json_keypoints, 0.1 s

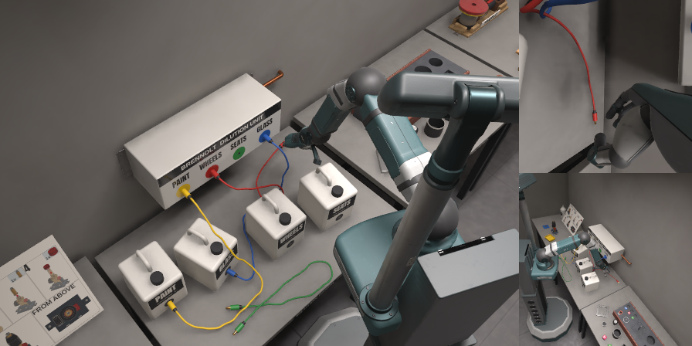R 646 77 147, 33 -47 -82, 57 79 -23, 17, tips 17 24 106, 17 70 108, 6 43 74. Base. Camera -396 564 1469, 58 -18 -79, -30 -95 0
{"arm": {"points": [606.4, 133.0, 245.2, 634.9, 61.9, 150.9, 656.2, 91.5, 142.5], "thumb": [17.5, 24.2, 106.2], "index": [16.9, 69.7, 107.8], "middle": [6.3, 43.4, 73.9]}, "base": [0.0, 0.0, 0.000]}

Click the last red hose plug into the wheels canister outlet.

{"arm": {"points": [648.9, 139.3, 227.9, 675.7, 72.2, 130.3, 699.0, 100.7, 124.3], "thumb": [17.2, 24.3, 106.9], "index": [16.6, 70.1, 107.5], "middle": [6.3, 43.6, 73.6]}, "base": [0.2, 0.0, 0.000]}
